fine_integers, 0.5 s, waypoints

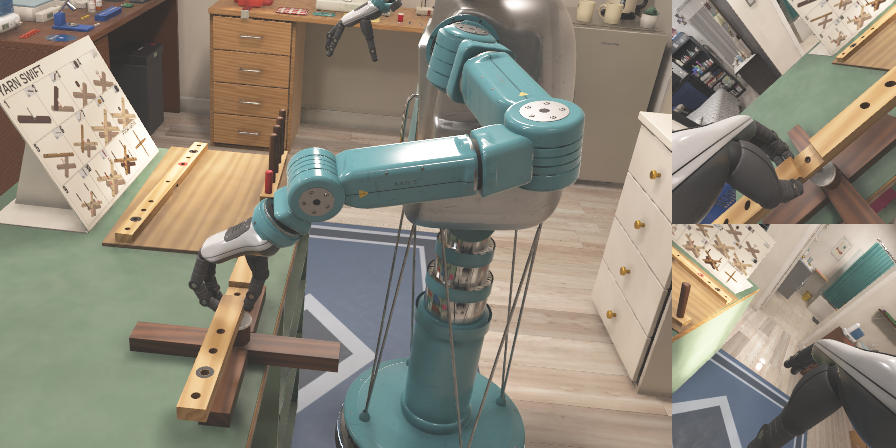R 349 -419 1016, 0 0 -100, 100 0 0, 96, tips 15 -12 123, 21 106 124, 4 106 125. L 324 602 911, 0 -6 -100, -99 -10 1, 25, tips 15 -26 124, 23 -66 126, 6 -66 125. Base. Camera 75 1348 1436, 14 -88 -46, -98 -19 8
34870,-41859,101607,-22174,-22241,50,9600,1506,-1205,12307,2118,10566,12424,407,10634,12532,32359,60162,91109,22966,-20771,602,2538,1460,-2589,12413,2266,-6638,12566,628,-6616,12480,0,0,0

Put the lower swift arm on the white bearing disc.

34857,-41877,101607,-22184,-22224,36,9600,1500,-1198,12309,2123,10560,12426,403,10630,12534,32355,60068,90274,22961,-20767,617,1083,1826,-6369,10730,2055,-4539,11833,539,-4734,11666,-1,-14,1
